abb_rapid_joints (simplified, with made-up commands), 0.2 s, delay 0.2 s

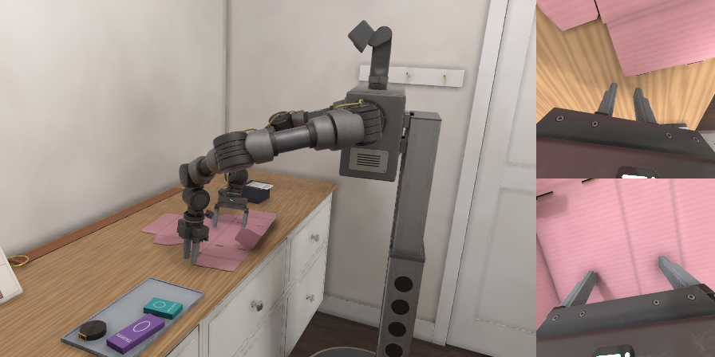R joints 75 2 -114 60 -44 9 61, 566 7 17, 0 34 -94, 100 0 0, 109. L joints 78 33 -111 73 -62 -7 14, 575 340 35, 6 8 -99, -89 46 -2, 30. Torso joints 873. Base. Camera -19 1547 708, 26 -92 -28, -96 -28 4
T_ROB_R: MoveAbsJ [74.8,2.4,-113.8,59.8,-44.1,8.5,61.3], v10, fine, tool0;
T_ROB_R: g_MoveTo 109.4;
T_ROB_L: MoveAbsJ [78.5,32.6,-111.1,73.0,-61.7,-7.4,14.5], v10, fine, tool0;
T_ROB_L: g_MoveTo 29.7;
Set_torso [873.2];
Set_base [0.0,0.0,0.0];

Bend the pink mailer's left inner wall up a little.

T_ROB_R: MoveAbsJ [73.5,1.5,-114.5,57.4,-43.4,9.2,60.4], v50, fine, tool0;
T_ROB_R: g_MoveTo 109.7;
T_ROB_L: MoveAbsJ [76.0,29.3,-111.4,67.1,-59.7,-6.8,12.5], v150, fine, tool0;
Set_torso [872.4];
